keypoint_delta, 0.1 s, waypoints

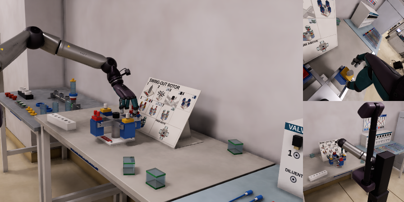R -94 427 1555, -1 100 2, 78 2 -63, 56, tips 15 11 124, 24 82 126, 6 81 125, -10 40 60, -21 39 54. Base. Camera 589, 1 23 97, 100 -3 0

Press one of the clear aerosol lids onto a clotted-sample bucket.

R502481475491500505510499489t500494500i500506500m500507500r500500502l500500502 B500500500
